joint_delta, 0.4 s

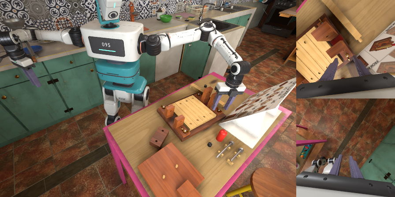R joints 86 85 -71 121 -82 103 52, 340 -391 176, 0 0 -100, -26 -96 0, 30. L joints 65 119 -81 92 102 -76 -12, 180 673 93, 0 0 -100, -27 96 0, 62. Torso joints 384. Base. Camera 827 400 678, -71 -17 -68, -24 97 1

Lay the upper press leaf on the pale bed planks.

L469415593534470458697536 B500500500
